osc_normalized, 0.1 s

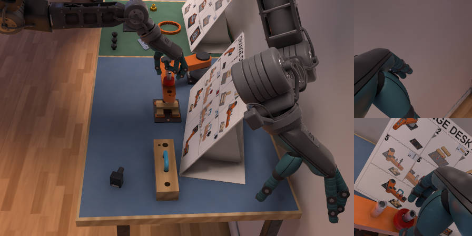R -80 88 921, 0 0 -100, 26 97 0, 47, tips 15 16 125, 24 78 126, 6 78 125, -10 40 66. L 586 240 1116, 26 -9 -96, -37 -93 -1, 96, tips 15 12 123, 21 -106 124, 4 -106 125, -13 -107 122. Camera 957 -28 1628, -75 11 -65, 9 99 7

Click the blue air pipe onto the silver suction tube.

[-0.003, 0.000, 0.033, 0.000, 0.000, 0.000, 0.02, 0.000, 0.000, 0.000, 0.000, 0.000, 0.000, 0.000, 0.000, 0.000, 0.000, 0.000, 0.000, 0.000, 0.000, 0.000, 0.000, 0.000, 0.000, -1.00, 0.000, 0.000, 0.000, 0.000, 0.000, 0.000, 0.000, 0.000, 0.000, 0.000, 0.000, 0.000]
